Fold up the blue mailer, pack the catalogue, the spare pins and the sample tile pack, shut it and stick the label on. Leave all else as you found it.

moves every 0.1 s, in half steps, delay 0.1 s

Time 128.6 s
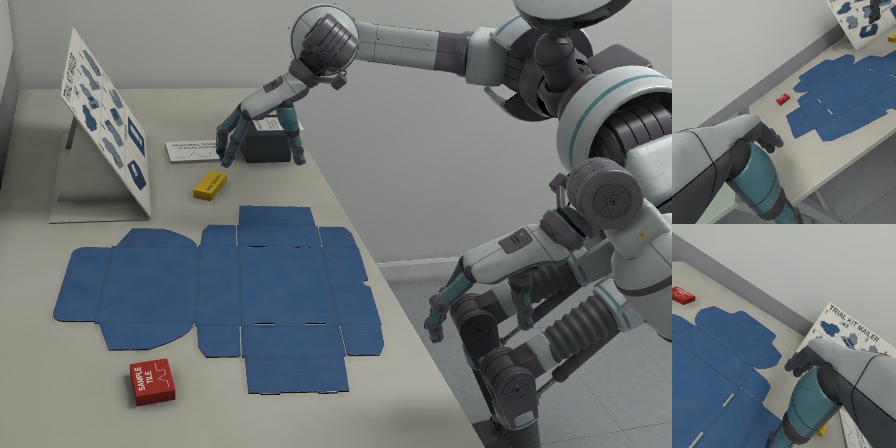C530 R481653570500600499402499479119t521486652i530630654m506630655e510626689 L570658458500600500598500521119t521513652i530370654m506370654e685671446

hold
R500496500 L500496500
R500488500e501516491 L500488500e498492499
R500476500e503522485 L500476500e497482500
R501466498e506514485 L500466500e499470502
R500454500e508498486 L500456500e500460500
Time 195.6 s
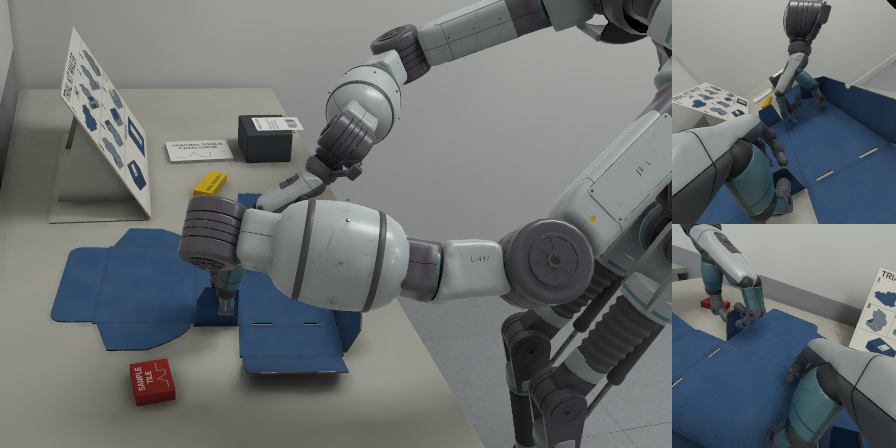C530 R493687534503597476401500486049t522510653i522603654m508554592e551626662 L476681489503599510518510402011t521462641i530424642m507437614e583631457

Lt498502503i499500502m500494507
Lt498502503i499499502m501494507
Li500497502m500493506
Lt499501502i500497502m500493506
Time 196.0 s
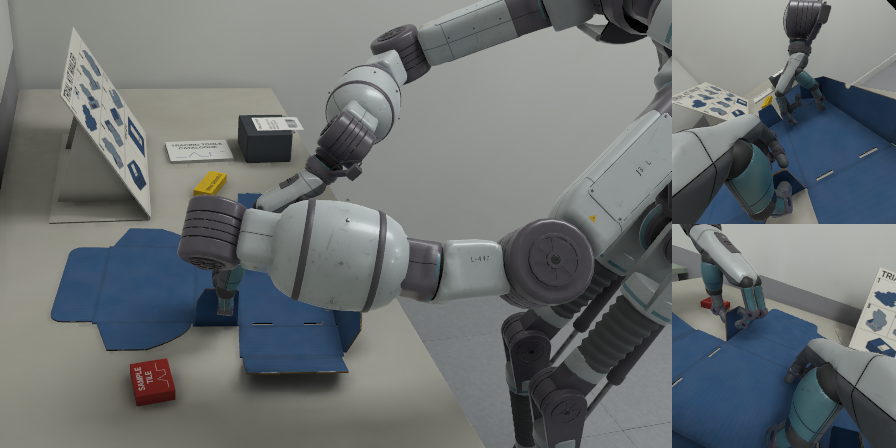C530 R493687534503597476401500486049t522510653i522603654m508554592e551626662 L476681489503599510518510402018t519465645i530424645m508429623e583631457

Lt499501502i500497502m499492506
L495502494495500503500t499502502i500498502m499492506
L495494488484500510500t498504503i500498502m499492505
L495488484476500516500t498505504i500498502m500491505
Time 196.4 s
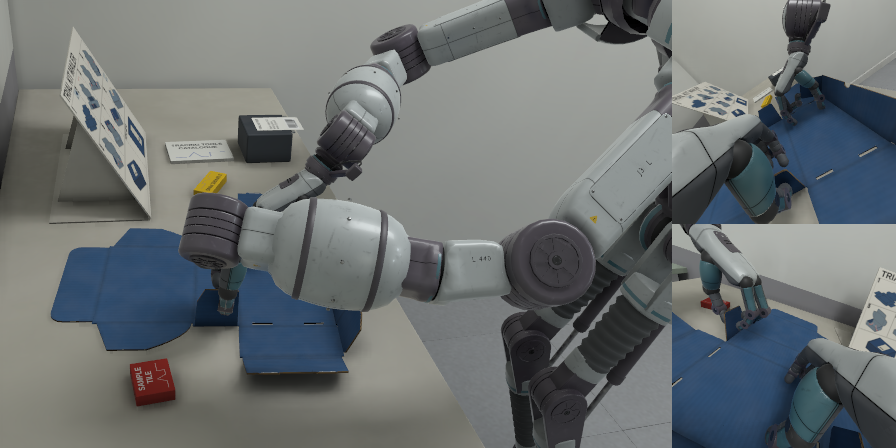C530 R493687534503597476401500486049t522509653i522603654m508554592e551626662 L475680488500600506517505402026t517467648i530420647m507419630e585631455

L493486481474500517500t499501503i500498502m500491505
L495492484479498513500t499502502i500498502m500491504
Lt499505502i500497502m500490504
Li500497502m500490504
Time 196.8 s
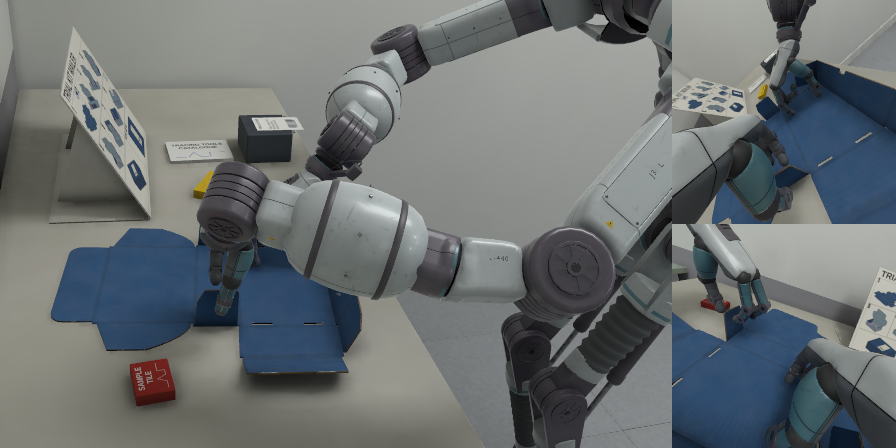C530 R493687534503597476401500486048t522510653i522603654m508554592e551626662 L475677485491599491518493402038t515471651i530418650m507408636e589631451

Li500497502m500490503
Li500497502m500492503
Li500497502m500494503
Lt502488500i501506501
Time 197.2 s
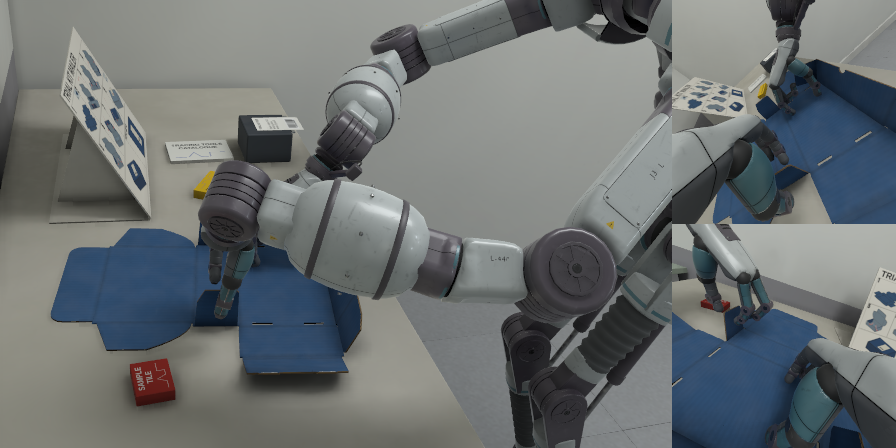C530 R493687534503597476401500486048t522510653i522603654m508554592e551626662 L475677485491599492518493402049t515475653i530413652m506397640e589631451

Lt502486500i502508500m500497503
Lt502486500i501509499m500497503
Lt502485498i500510498m500497503
Lt502484498i499509498m500497502
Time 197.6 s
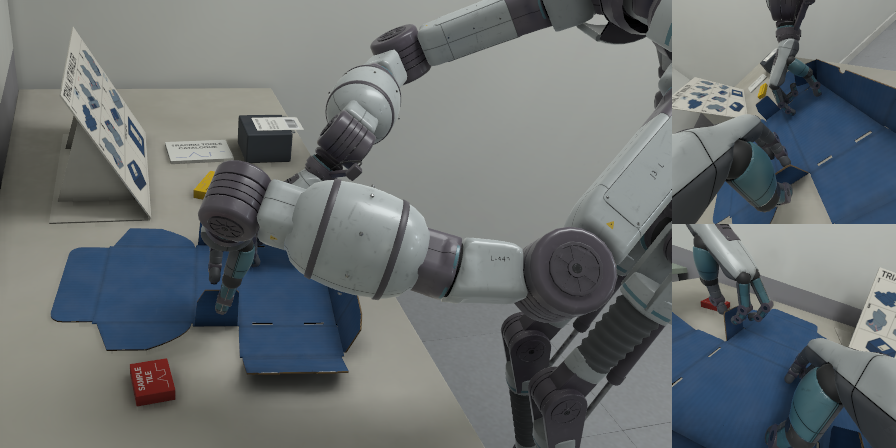C530 R493687534503597476401500486049t522510653i522603654m508554592e551626662 L475677485491599492518493402031t517459652i531423652m506393644e589631451

Lt503484497i499509498m500497502
Lt503486497i500509498m500497502
Lt504486496i500509498m500497502
Lt505481493i500509497m500497502
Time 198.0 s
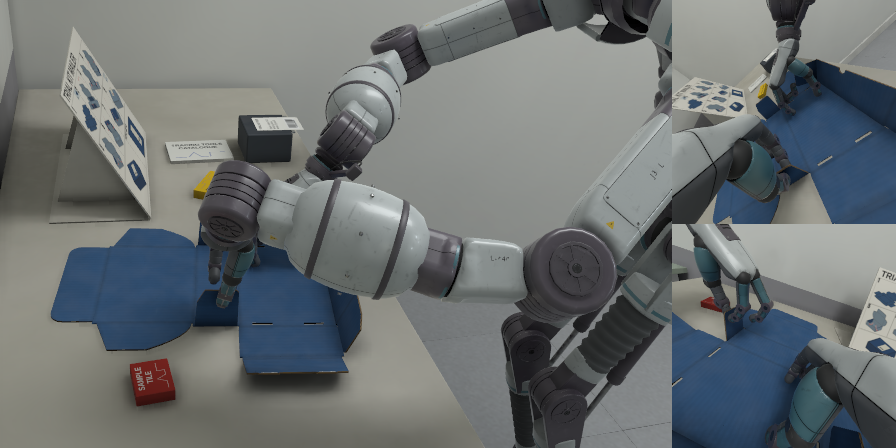C530 R493687534503597476401500486049t522510653i522603654m508554592e551626662 L475676485491599492518494402018t519447651i531429652m506389646e589631451

Lt505481493m500497502
Lt506481493m500497502
L495508496500502500500t506482493m500497502
Lm500496502
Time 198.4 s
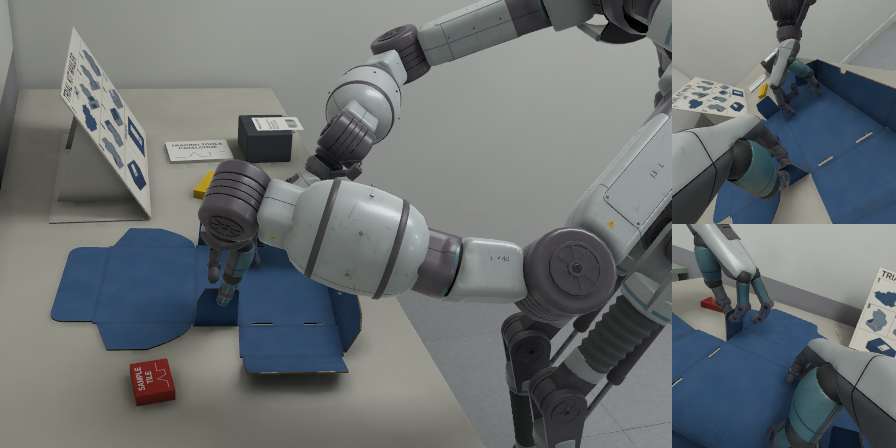C530 R493687534503597476401500486048t522510653i522603654m508554592e551626662 L475676485491599492518494402018t520444651i531426652m506385649e589631451

hold
hold
L508506500
L522504503
L532506504
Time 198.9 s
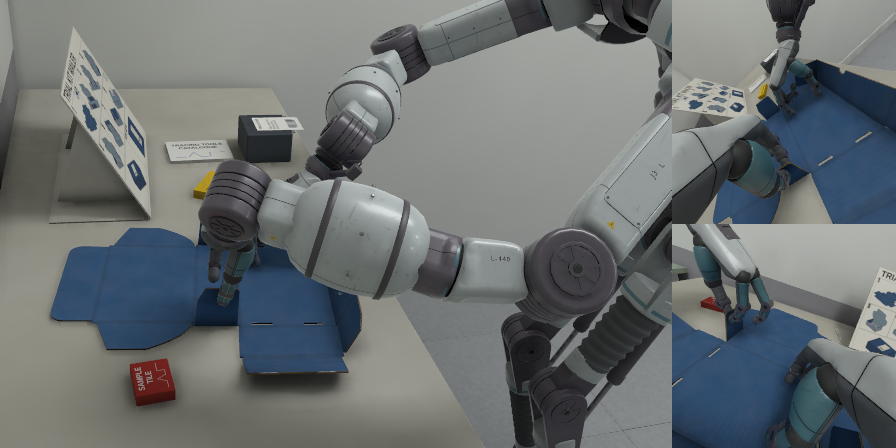C530 R493687534503597476401500486049t522509653i522603654m508554592e551626662 L476676485490599492518494402019t520443651i531426652m506383650e591632449

L532510504
L532514504497500497500
L534518506495500496500
L534522506491500495500
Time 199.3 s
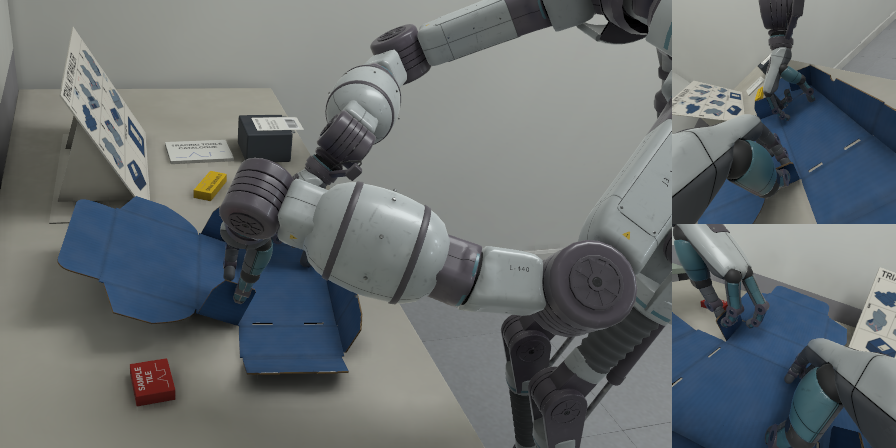C530 R493687534503597476401500486049t522509653i522603654m508554592e551626662 L483676486490599490519492402018t521442650i531424653m506383650e597634446

L530528505491500495500
L528532504491500495500
L525536506491502495500
L522538504489500497500
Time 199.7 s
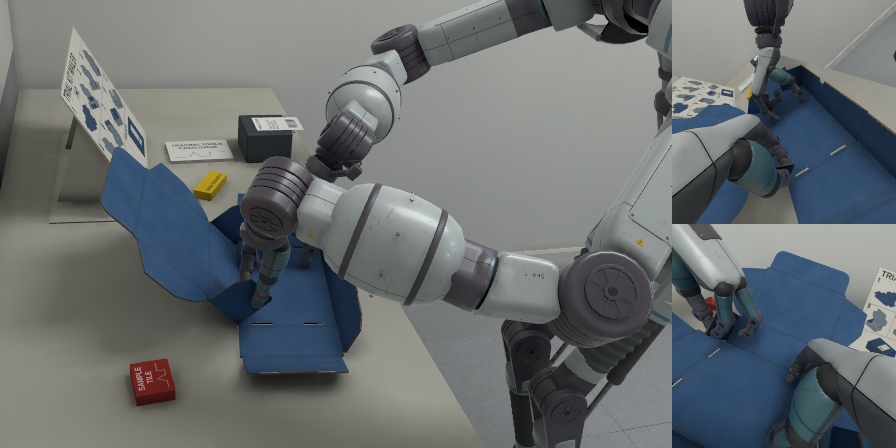C530 R493687534504597476401500486048t522510653i522603654m508554592e551626662 L490679487491598484520486403018t522442650i531424653m506383650e601636444

L517538505490500497500
L510530501
L502520499497502497500
hold
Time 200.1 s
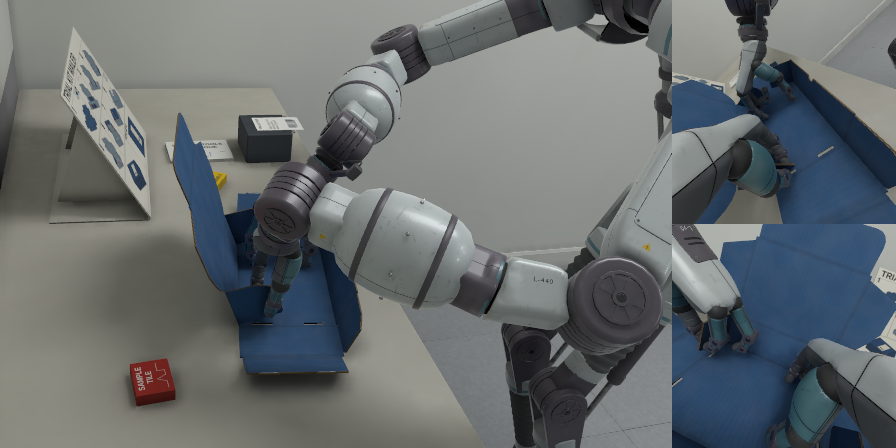C530 R493687534504597476401500486048t522510653i522604654m508554592e551626662 L493683487492598480520481404019t523442650i531424653m506383650e604637443

hold
hold
hold
L496518499
L498524499
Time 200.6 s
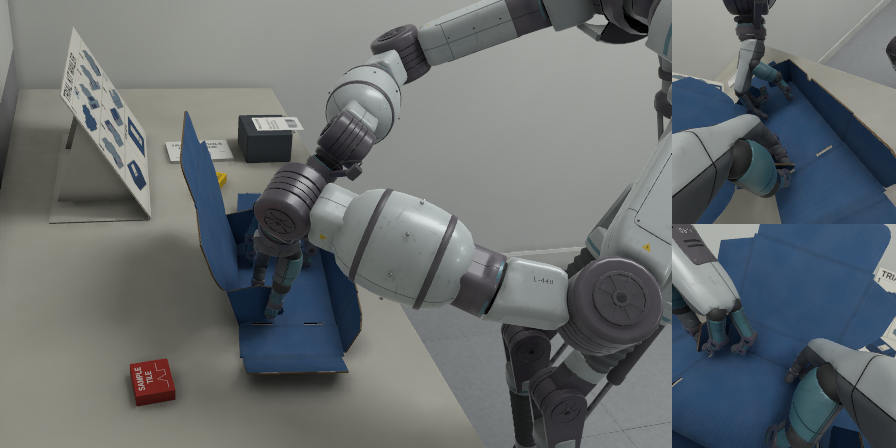C530 R493687534504597476401500486048t522510653i522603654m508554592e551626662 L493683487492597479519481404019t523442650i531424653m506383650e603637443

L498528499
L498528499
L496526499
L496526499
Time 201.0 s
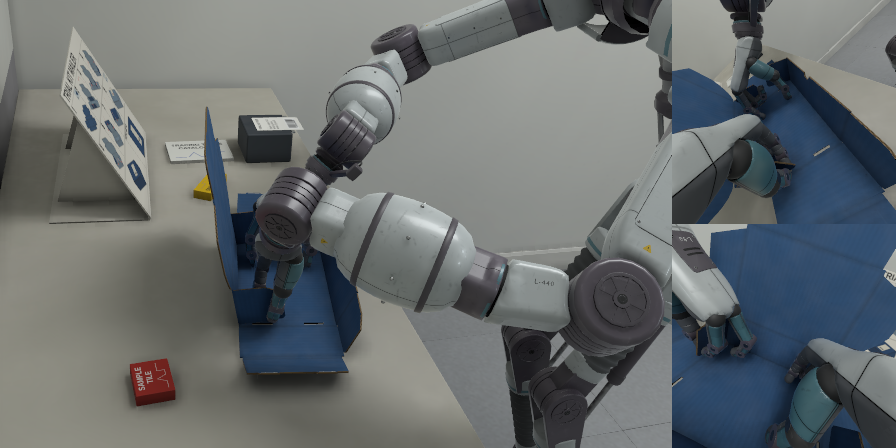C530 R493687534504597476401500486048t522510653i522604654m508554592e551626662 L494686488492597479519481404019t524442651i531424653m506383650e604638443

L494528498
L494528498
L494526498
L495530496499500498500t498497497m500497502
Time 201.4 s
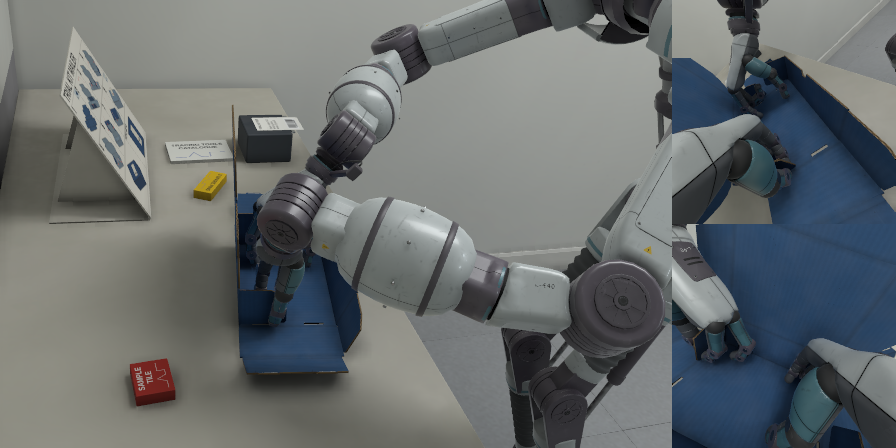C530 R493687534504597476401500486048t522510653i522604654m508554592e551626662 L495687488492598480519481404018t524443651i531424653m506383650e605638444

L493532496t497499498m500497502
L493534496t496501499m500497502
L493536496t497494497
L494536494t499487495
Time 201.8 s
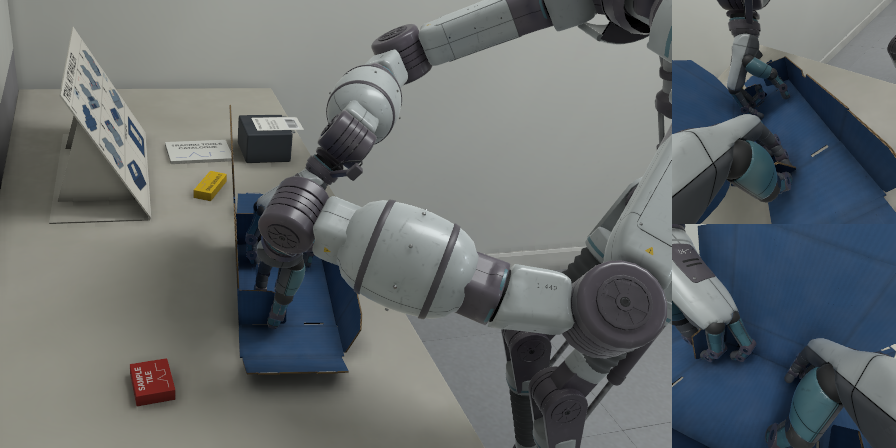C530 R493687534504597476401500486048t522511653i522605654m508554592e551626662 L495688488491598481519483403021t522448651i531430651m506385649e605639444

Lt500483494
hold
hold
L494536494m500497502
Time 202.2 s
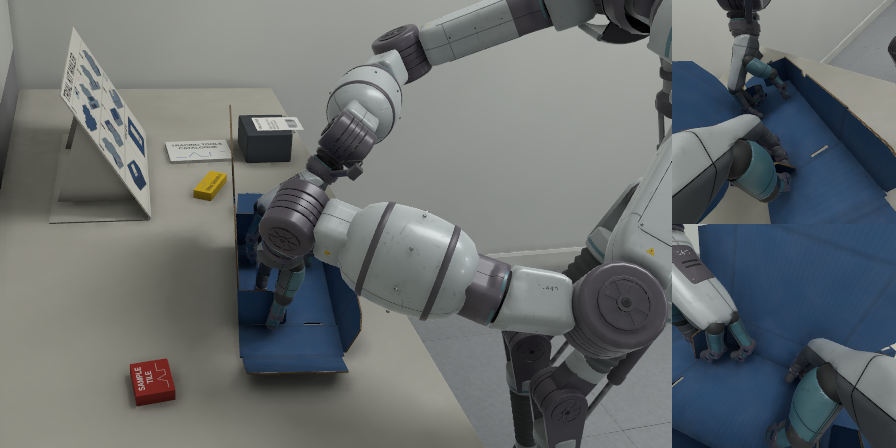C530 R493687534504597476401500486048t522511653i522605654m508554592e551626662 L495688488491598482519484403020t521447651i531430651m506385649e606639444

R491498501t499500501
R495478509t499499501i499500501 L494538494
R496450522i499500500m500500501e494470527 Lm500499502
R506432535502500499500t500498500i500502500e494456540 Lm500500503
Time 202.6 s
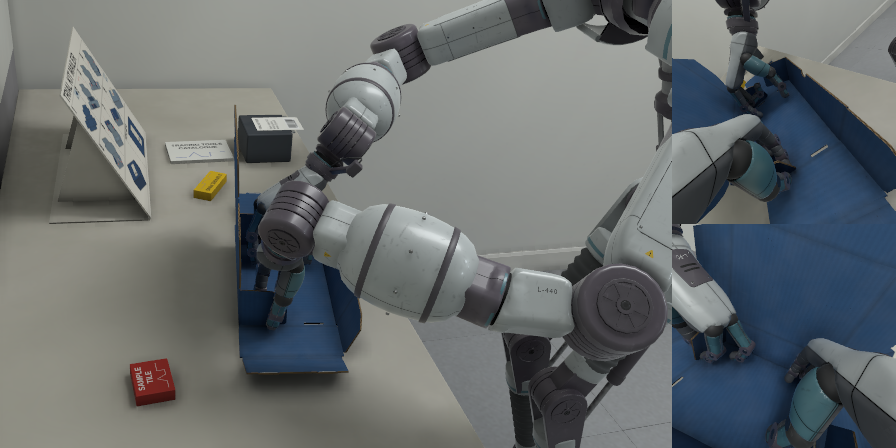C530 R493683535505597477401502486048t521511653i521605655m508554592e550624665 L494688488491598483519485403019t521447651i531430651m506385648e606639444

R510420551506502500500e496450549 L499534496m500501503
R517426562506502500500e502454555
R517446576508500500500e513460569 L497536495
R512470590509500499500e525466577 L498538493
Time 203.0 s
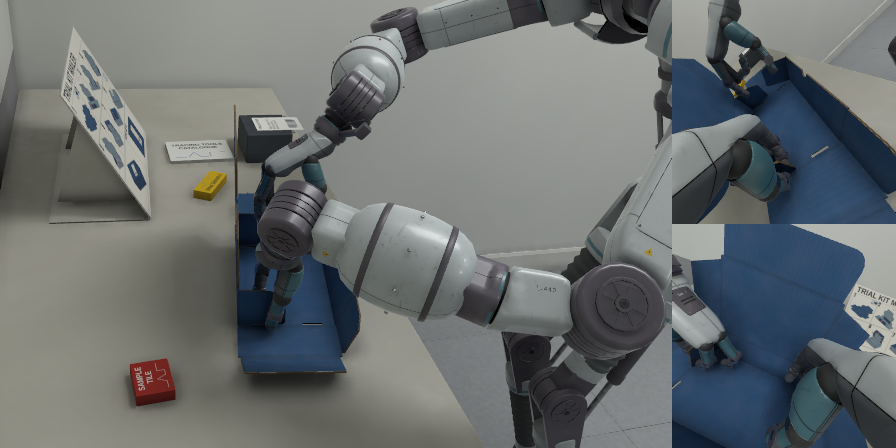C530 R496667547503598479401500487051t521509653i522607654m508554593e551614676 L494688489491598483519485403019t521447651i531430651m506386648e606639444

R510492599507500498500e536470582
R508506605507500498500e543472586
R508514605e547474585 L498540493
R507512602505500497500e550472582
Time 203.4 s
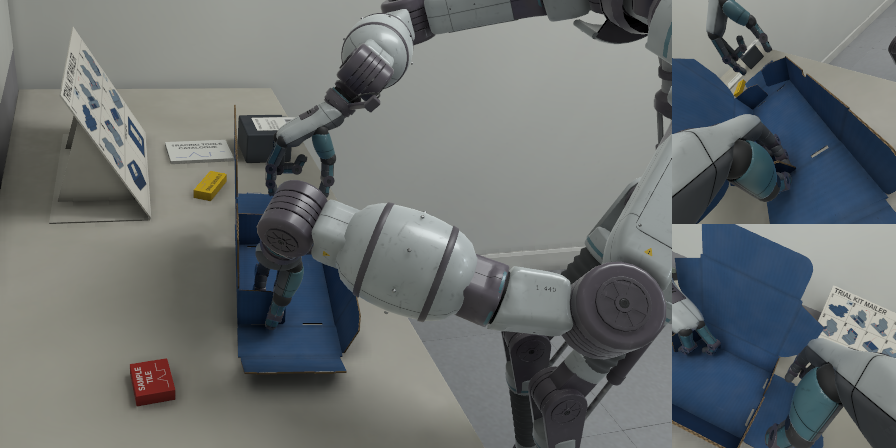C530 R499664565502599483401500487051t521509653i522607654m508554593e556610689 L494688489491598483519485403019t521447651i531430651m506386648e606639444

R505516602505500497500e554472577
R503528599507500498500e556474571
R501548592e555486561
R493568577e550496549
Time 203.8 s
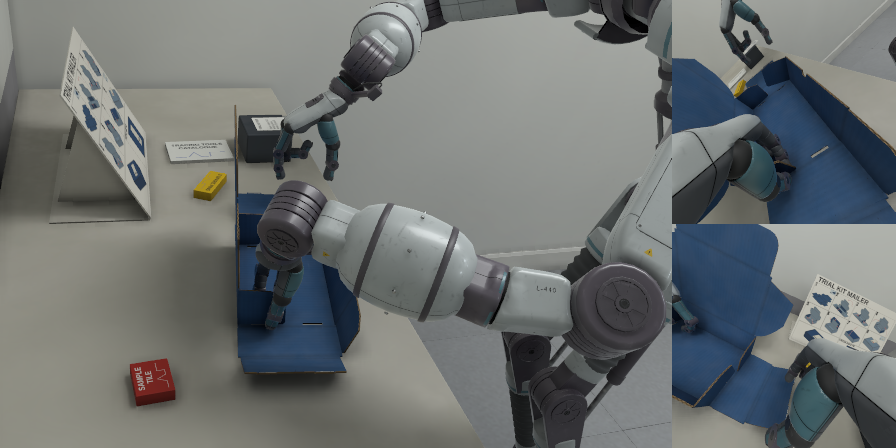C530 R501667588502599487401501487051t521509653i522607654m508554593e570603708 L494688489491598483519485403019t521447651i531430651m506386648e606639444

R492566554
R491538524
hold
R495506496
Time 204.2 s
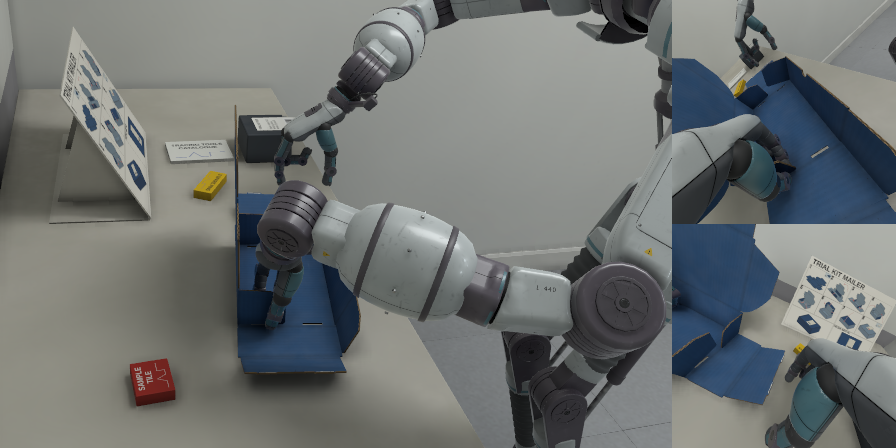C530 R501676598503599487401501487051t521509653i522607654m508554593e575604712 L494688489491598483519485403019t521447651i531430651m506386648e606639444

hold
hold
hold
R493508496
R489508495
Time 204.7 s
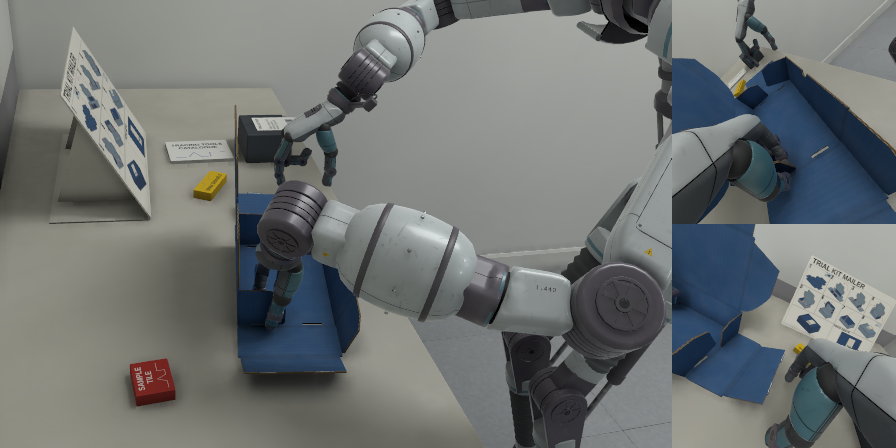C530 R501676598503599488401501487051t521509653i522607654m508554593e575604712 L494689489491598483519485403019t521447651i531430651m506386648e606639444

hold
R492506498
L498538493
hold
R494510498498500499500
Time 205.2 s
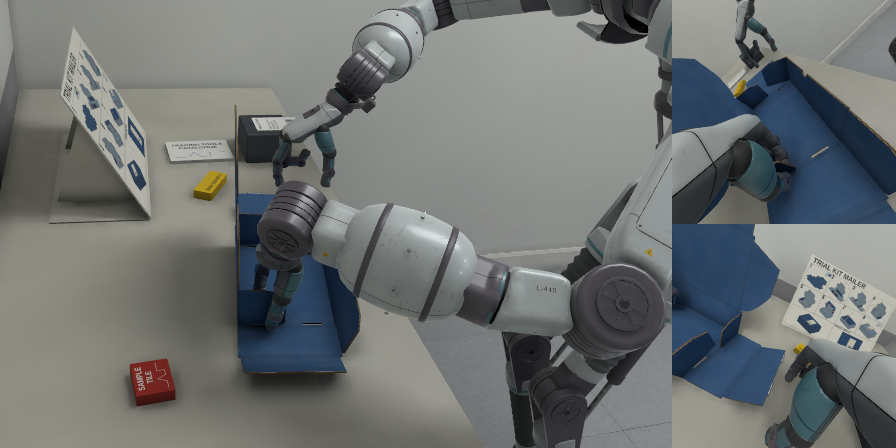C530 R500677598503599488401501487051t521509653i522607654m508554593e574604711 L494689489491598483519485403019t521447651i531430651m506386648e606639444

R496534499490500499500
R499556498480500498500
R500556485470500497500
R500538473463500497500
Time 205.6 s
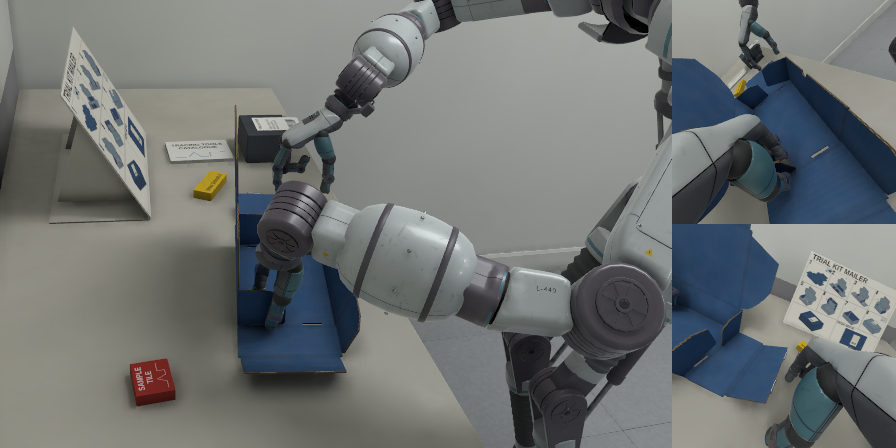C530 R501683597504598479401501487051t521509653i522607654m508554593e578608713 L494689489491598483519485403019t521447651i531430651m506386648e606639444

R501520461459500496500e520516508
R500512458460500494500
R500506458460500494500
R501502463462500495500
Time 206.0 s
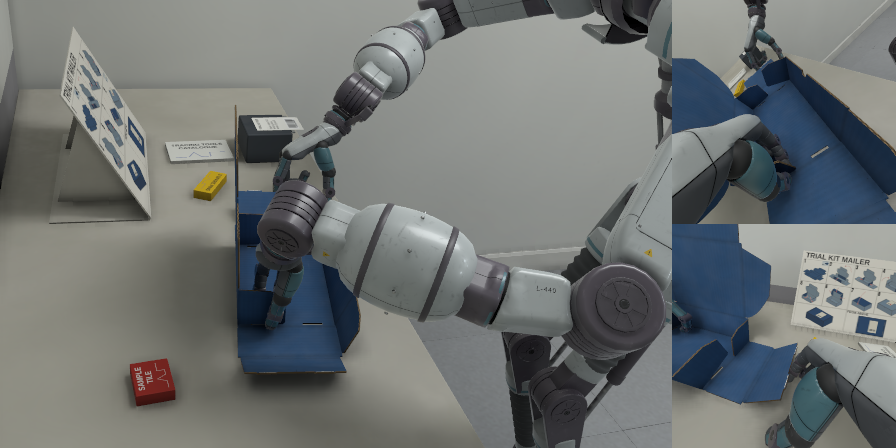C530 R502686589507588453401500487051t521509653i521607654m508554593e582611714 L494689489491598483519485403019t521447651i531430651m506386648e606639444

R500486466468500496500
R499466468476500497500
R499454470484502499500
R502450467489504501500
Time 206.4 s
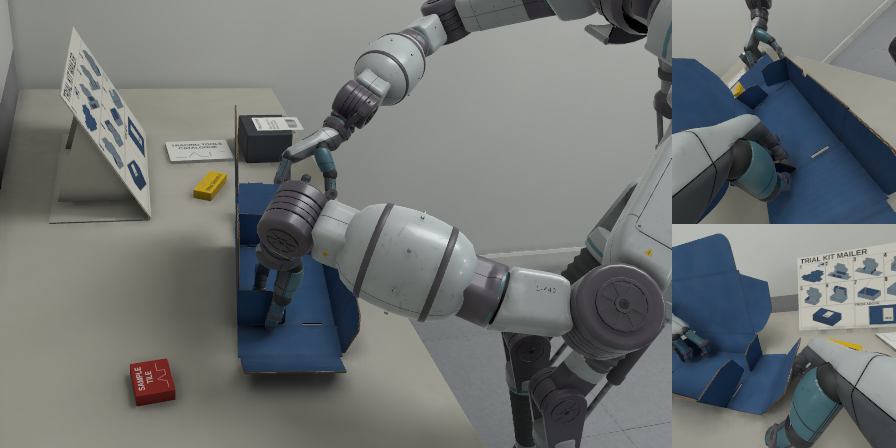C530 R503680582508577436401500487051t521509653i521607654m508554593e584613715 L494689489491598483519485403019t521447651i531430651m506386648e606639444

R506454460494506506500
R513460452498510512500e511538485
R523472446503514518500e516558474
R526478441504518522500i500498501e519574464
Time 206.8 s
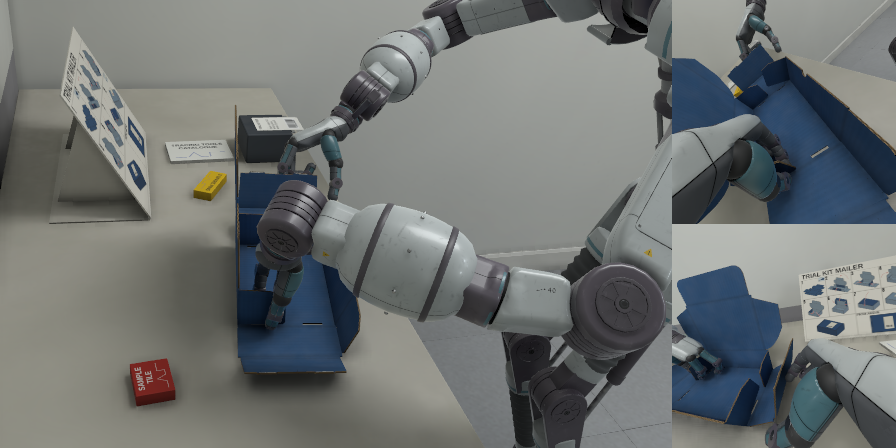C530 R505670574500575434400494493051t521509653i521608654m508554593e586620712 L494689489491598483519485403019t521447651i531430651m506386648e606639444

R526488437509520526500e518588449
R520494435512520529500
R515500436516520530500i501497500
R512508439516520530500
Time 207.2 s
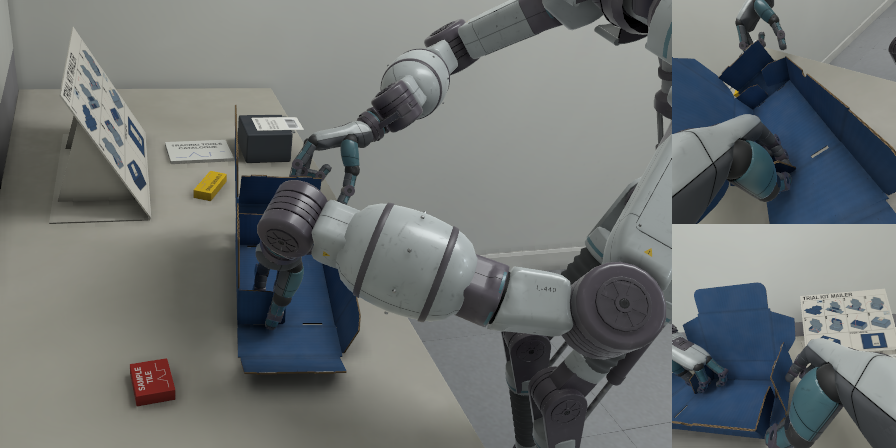C530 R509667563478577440403476505051t521509653i521607655m508554593e589637700 L494689489491598483519485403019t521447651i531430651m506386648e606639444

R508512440516518530500
R499514441515516527500i501498500e504568420
R483516447511510520500
R470518455t500501500i501499500
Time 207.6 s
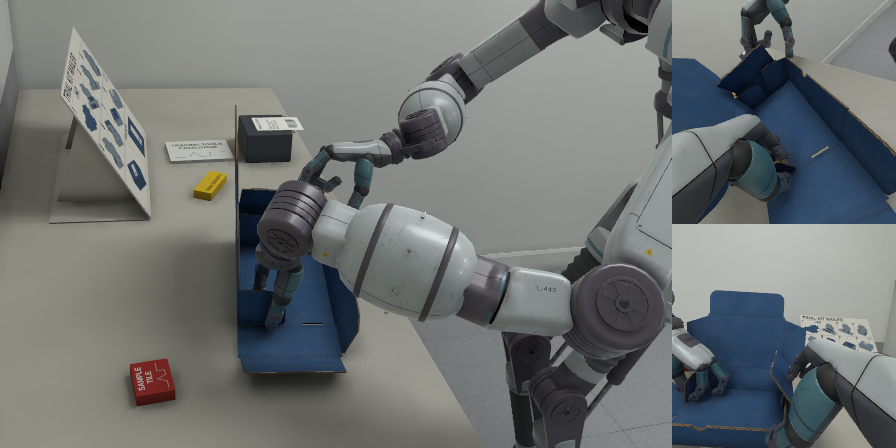C530 R510668552456575451411457513051t521508653i521606655m508554593e590650685 L494689489491598483519485403019t521447651i531430651m506386648e606639444

R467520465504496493500
R473518473504490478500
R477516480505484468500i500501500
R479522487507480464500t501502500e443452510
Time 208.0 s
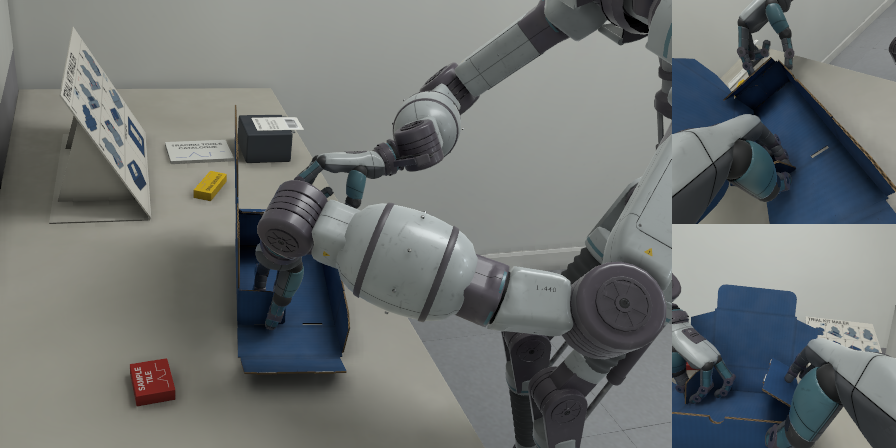C530 R506670546463579452408462509051t521508653i522606655m508554593e583649680 L494689489491598483519485403019t521447651i531430651m506386648e606639444

R480530498507480462500e444444519
R481534509505482464500t501503500
R484526510503488476500
R490514505502494488500t500503500
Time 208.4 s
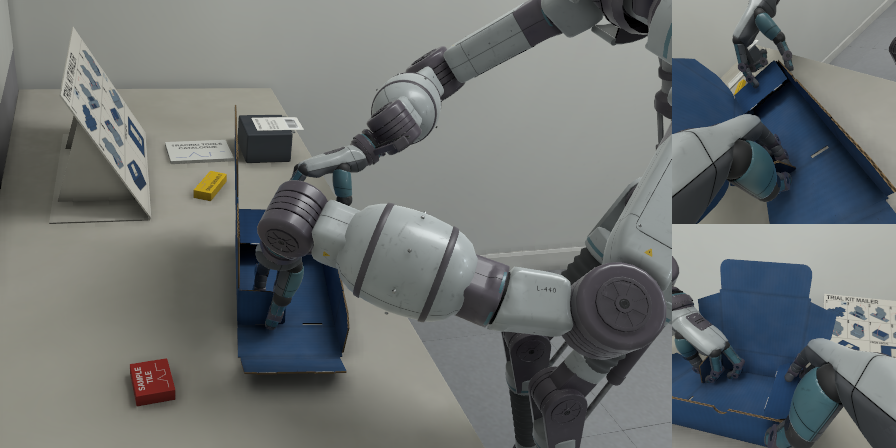C530 R504674546487587452401483496052t522508653i522607655m508554593e575640683 L494689489491598483519485403019t521447651i531430651m506386648e606639444

hold
L498536493
R495510503503498497500t499503500
R499510510513484491500i498498500
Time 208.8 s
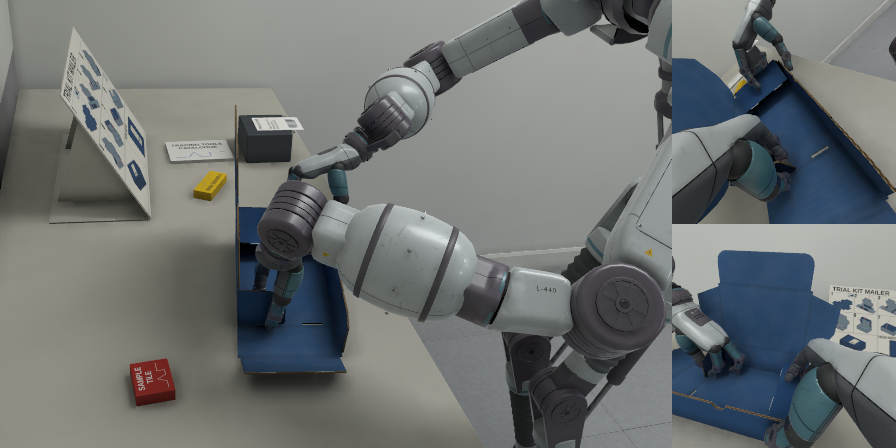C530 R504675546490587452401485494051t522509653i523607655m508554593e574639684 L494689489491598483519485403019t521447651i531430651m506386648e606639444

R502512521521466487500
R500512527521456492500t499500500
R498516529516452501500t500498500i498494500e471428539
R491520529512450510500i497492500e478434539
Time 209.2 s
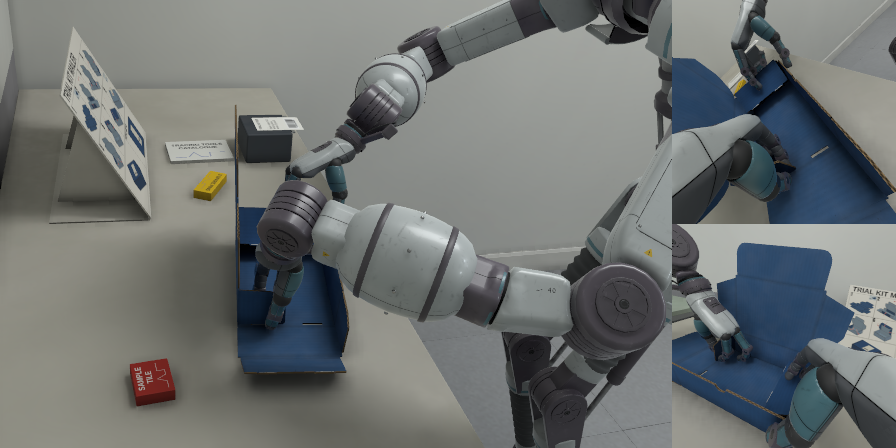C530 R506675550502592461405489469051t521511653i523612655m508554593e567626689 L494689489491598483519485403019t521447651i531430651m506386648e606639444

R487520528507450512500i497490500e481434536
R482516524507450512500i497489500
R477510522507450512500i498488500
R475510520507452512500i498487500
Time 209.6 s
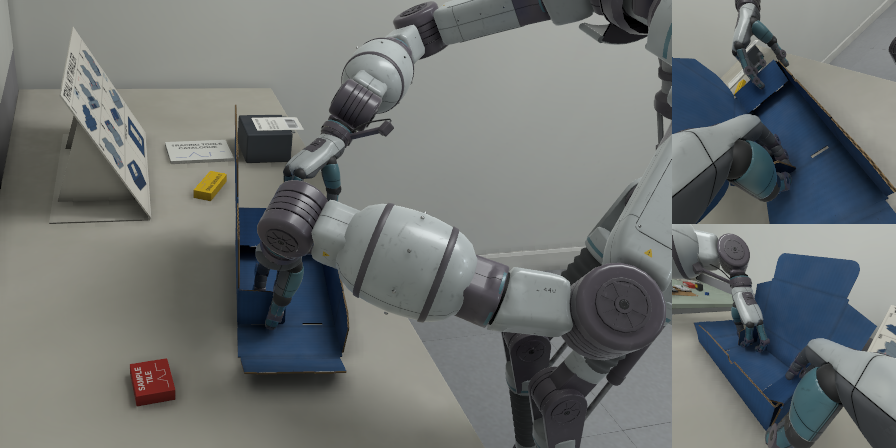C530 R504676554504594467425481437052t521509653i521611654m508554593e562613695 L494689489491598483519485403019t521447651i531430651m506386648e606639444

R475510520507458512500
R481518513508474507500i499489500
R487528509510492501500
R491532508519500500500i499490499
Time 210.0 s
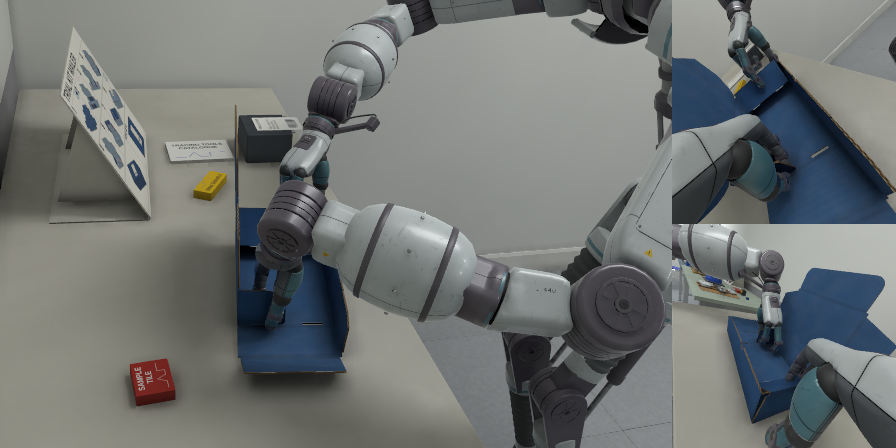C530 R501677556503596472445478419050t521509653i521607654m508554593e557604694 L494689489491598483519485403019t521447651i531430651m506386648e606639444

R494528506527502500500e480492477
R493530508535502500500i500492500
R493534510538504499500i500493500 L498538493
R494536513538504499500m500501502
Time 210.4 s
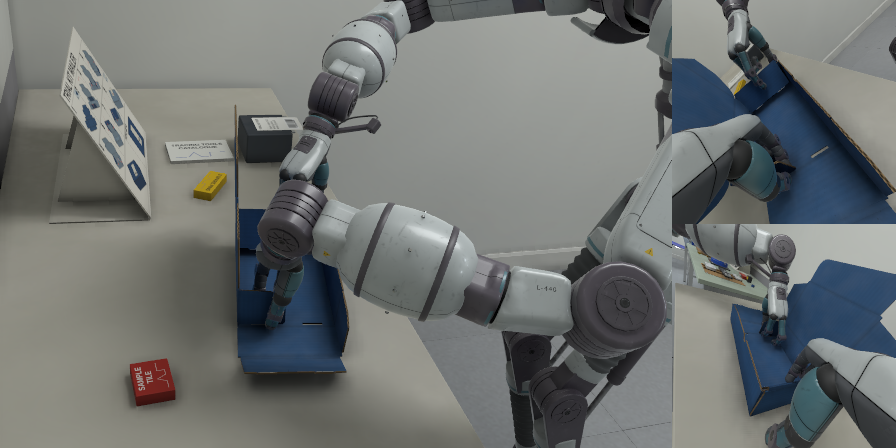C530 R501677556499599488445489417049t522509653i521604654m508554591e552601689 L494688489491598483519485403019t521447651i531430651m506386648e606639444

R493536515539504497500i500494500
R492538519539502497500
R492542520539502497500m501500503
R492544520537504497500i499494501
